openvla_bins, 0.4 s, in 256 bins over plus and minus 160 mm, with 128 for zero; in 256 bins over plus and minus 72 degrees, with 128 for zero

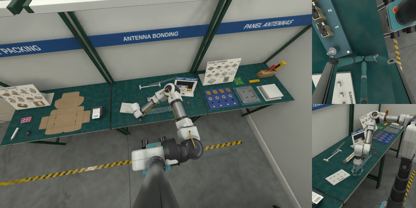R -185 156 1191, 0 41 91, -64 70 -32, 5, tips 0 -10 200, 8 4 199, -8 4 199. Base. Camera 1160, 0 -41 -91

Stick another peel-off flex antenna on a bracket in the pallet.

130 134 126 128 135 144 9 128 129 128 128 128 128 128 128 128 128 128 128
